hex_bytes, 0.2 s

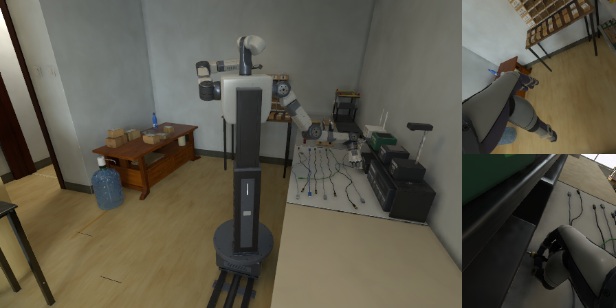R 863 704 1391, 31 94 -10, -30 0 -95, 0, tips 18 36 107, 18 56 109, 7 45 61, -11 44 55, -22 42 50. L 126 238 1896, 0 100 0, 6 0 -100, 96, tips 15 12 123, 21 -106 124, 4 -106 125, -13 -107 122, -28 -104 102. Base. Camera 719, 0 39 92, 100 1 0

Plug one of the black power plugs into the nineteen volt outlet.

831801817800800800FFF800800800800800800800800800800800800800800800800800800800800800000800800800800800800800800800800800800800800800800800800
